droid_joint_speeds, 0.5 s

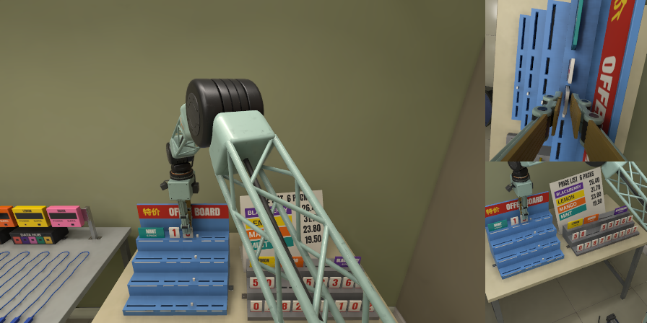R joints -28 50 71 0 60 -62, 872 449 265, 0 0 -100, 100 0 0, 18. Torso joints 167. Base. Camera 74 210 857, 94 0 -34, 0 -100 0

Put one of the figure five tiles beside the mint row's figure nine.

[0.08, -0.17, 0.24, 0.00, -0.07, -0.08, 0.90, 0.000, 0.000, 0.000, 0.000]
